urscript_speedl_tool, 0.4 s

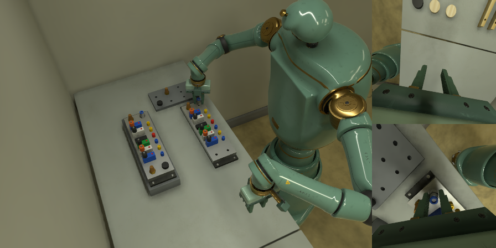R 4 1062 1071, 0 100 0, 99 0 -11, 25. L 174 937 461, 0 100 0, -92 0 -39, 36. Camera 1920, -4 75 66, 100 5 0

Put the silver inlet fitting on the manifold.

speedl(in_tool([-0.003, 0.001, 0.009, 0.00, 0.00, 0.00]), a=5) # right
rq_move(254) # right
speedl(in_tool([0.000, 0.000, 0.000, 0.00, 0.00, 0.00]), a=5) # left
rq_move(172) # left
